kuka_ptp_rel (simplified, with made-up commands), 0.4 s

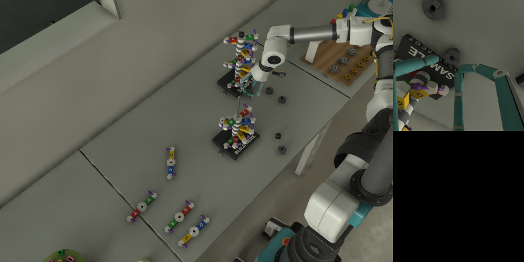R joints 102 66 -111 100 -98 59 118, 588 -317 806, 30 5 -95, -15 99 0, 27, tips 0 -47 199, 6 3 200, -6 4 200. Torso joints 289. Base. Camera 35 449 1936, 42 -35 -84, -70 -71 -6

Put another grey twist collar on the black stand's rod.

PTP_REL {A1 -1.85, A2 -0.61, A3 -0.32, A4 -0.89, A5 -0.95, A6 -1.88, A7 0.28}
GRIP(26.2)
